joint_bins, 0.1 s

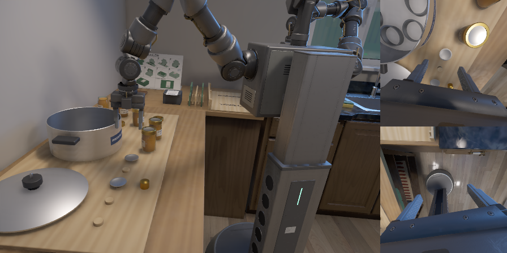R joints 139 28 -97 131 -71 43 -162, 352 -161 336, 0 0 -100, 0 -100 0, 110. L joints 25 144 -102 120 -18 19 -114, -18 655 154, 1 1 -100, -13 -99 -1, 72. Torso joints 747. Base. Camera -896 619 508, 91 -20 -37, -19 -98 7

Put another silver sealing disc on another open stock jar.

128 128 128 128 128 128 128 255 133 119 121 127 130 120 129 167 128 128 128 128
